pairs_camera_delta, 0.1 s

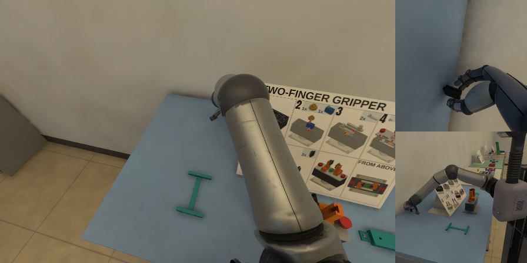R 191 -105 772, 70 44 56, -6 -75 66, 26, tips 12 20 104, 20 58 105, 5 59 106, -8 34 55. Base. Head -20 49. Camera 538, 0 -66 -75

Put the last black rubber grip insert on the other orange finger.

position x=+0 y=+0 z=+0 grip=-10 thumb thumb_x=+0 thumb_y=+5 thumb_z=+0 index index_x=+0 index_y=-4 index_z=+0 middle middle_x=+0 middle_y=-5 middle_z=+0 ring ring_x=+0 ring_y=+0 ring_z=+0 | base forward=+0 left=+0 turn_left=+0.0
